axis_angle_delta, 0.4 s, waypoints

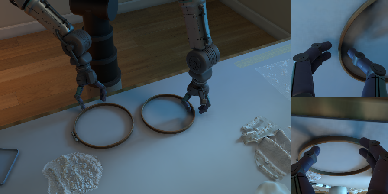R 322 137 24, 22 26 -94, -81 59 -3, 50, tips 0 -31 96, 8 30 97, -8 30 97. L 252 417 21, 0 0 -100, 31 -95 0, 21, tips 0 16 96, 8 -15 97, -8 -16 97. Camera 880 485 625, -70 -24 -67, -33 95 0

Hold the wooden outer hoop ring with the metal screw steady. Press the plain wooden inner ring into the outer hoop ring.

right position: 0.0 0.0 -0.7; rotation: 0.76 -0.65 0.04 0.1; gripper: 5.0; thumb: 0.0 0.0 0.0; index: 0.0 0.0 0.0; middle: 0.0 0.0 0.0
left position: -0.1 0.0 -0.9; gripper: 1.0; thumb: 0.0 -0.5 0.0; index: 0.0 0.5 0.0; middle: 0.0 0.5 0.0
